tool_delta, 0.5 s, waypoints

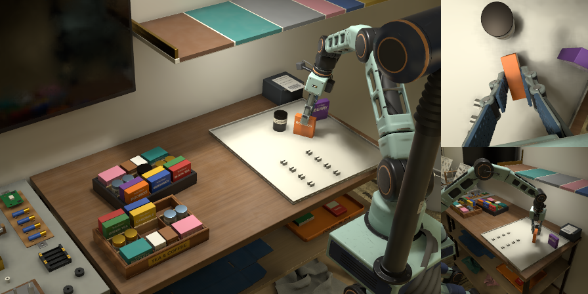R 328 1079 1780, -15 98 8, 43 -1 91, 24. Base. Camera 1163, 1 56 83, 100 -3 0

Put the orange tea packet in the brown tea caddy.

R505497473500500499495
